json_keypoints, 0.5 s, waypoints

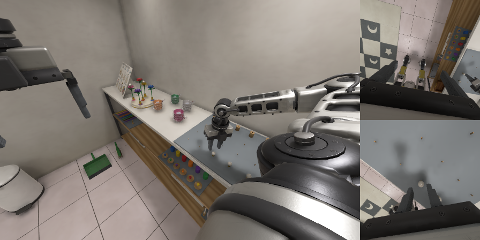R 266 -458 73, 0 0 -100, -54 -84 0, 34. L 403 -14 370, 0 0 -100, 0 -100 0, 110. Base. Head -45 35. Camera 102 -62 504, 58 -58 -57, -71 -71 0
{"right": {"points": [266.4, -458.1, 193.3, 281.2, -435.6, 73.3, 251.6, -481.3, 73.4]}, "left": {"points": [403.5, -13.9, 490.4, 403.5, -78.9, 370.4, 403.4, 51.1, 370.4]}, "base": [0.0, 0.0, 0.000], "head": [-0.785, 0.609]}

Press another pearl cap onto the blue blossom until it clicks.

{"right": {"points": [263.8, -459.2, 153.4, 280.2, -437.9, 33.3, 246.7, -480.8, 33.4]}}
